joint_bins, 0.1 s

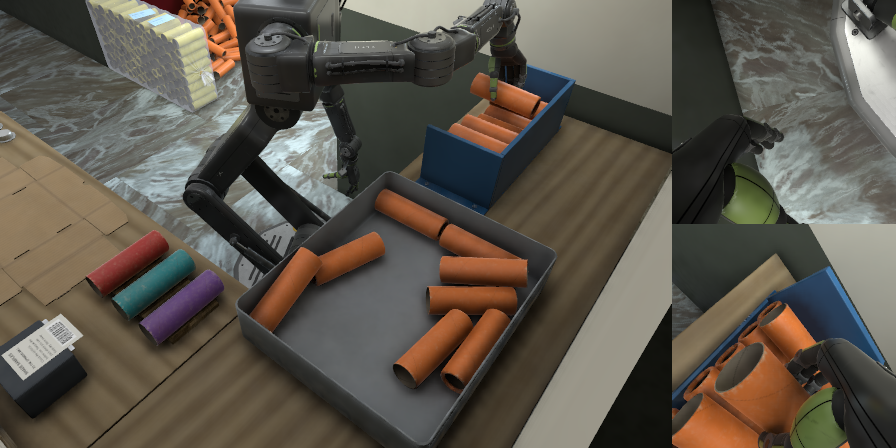R joints 93 -6 -93 62 81 -72 -2, 526 113 955, 9 -41 -91, 39 85 -35, 48, tips 15 13 124, 21 75 125, 4 77 125, -13 78 122, -28 72 109. L joints -7 15 -25 27 11 -24 15, 37 344 354, -68 15 -72, -73 -9 67, 96, tips 15 12 123, 21 -106 124, 4 -106 125, -13 -107 122, -28 -104 102. Torso joints 402. Base. Camera 397 -1139 1685, -17 68 -71, 97 23 -1

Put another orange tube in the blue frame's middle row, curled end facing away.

128 129 127 130 126 130 130 87 128 128 128 127 129 129 128 128 128 128 128 128 128 128 128 128 128 128 128 128 128 128 255 128 128 128 128 128 128 128 128 128 128 128 128 128 128 128 128 128 128 128
